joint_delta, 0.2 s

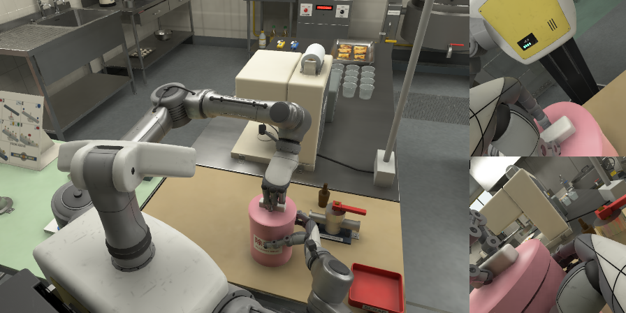R joints 24 57 -60 132 -16 -24 147, 484 -35 112, 1 97 -26, 100 -1 0, 104, tips 7 -26 126, 25 103 136, 7 102 136, -11 101 132. L joints 93 36 -67 101 136 -90 -81, 470 -15 195, 0 0 -100, 98 21 0, 7, tips 16 -34 134, 17 -65 135, 7 -48 68, -11 -46 60. Torso joints 681. Base. Camera -130 -356 854, 64 49 -59, 59 -81 -4

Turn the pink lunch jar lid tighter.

R498499502499498504499495t493519505i499475501m499480499r500495500 L501498500498501498501493t500500500i500500500m500500500r500501501 B500500500
